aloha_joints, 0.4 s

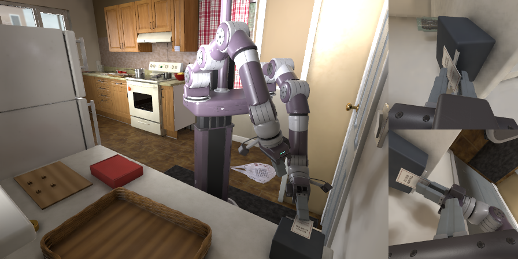R joints -3 57 -4 92 -139 -38 66, 550 -82 203, 4 42 -91, -99 11 0, 0. L joints -15 78 26 58 -24 -52 -91, 639 -49 79, 75 -53 -40, -24 35 -91, 23. Torso joints 818. Base. Camera 1005 -536 566, -88 30 -36, 32 95 1
[-0.267, 1.362, 0.460, 1.021, -0.412, -0.899, -1.587, 0.24, -0.060, 0.995, -0.067, 1.601, -2.424, -0.657, 1.150, 0.00, 0.818, 0.000, 0.000, 0.000]

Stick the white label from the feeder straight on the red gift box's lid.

[-0.270, 1.362, 0.460, 1.020, -0.407, -0.897, -1.589, 0.15, -0.059, 0.995, -0.067, 1.601, -2.424, -0.658, 1.149, 0.00, 0.818, 0.000, 0.000, 0.000]
